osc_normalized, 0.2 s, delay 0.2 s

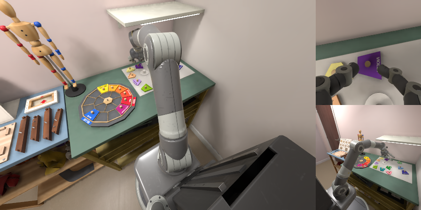R 812 -179 79, 57 -15 -81, -26 -97 -1, 34, tips 0 -30 176, 30 124 157, 0 28 178, -30 122 159. Base. Camera 4 118 556, 52 -32 -79, -52 -85 0

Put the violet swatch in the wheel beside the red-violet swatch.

[0.011, -0.004, -0.043, 0.004, -0.007, -0.014, 0.55, 0.000, 0.000, 0.000, 0.000, 0.000, 0.000, 0.000, 0.000, 0.000, 0.000, 0.000, 0.000, 0.000, 0.000, 0.000]
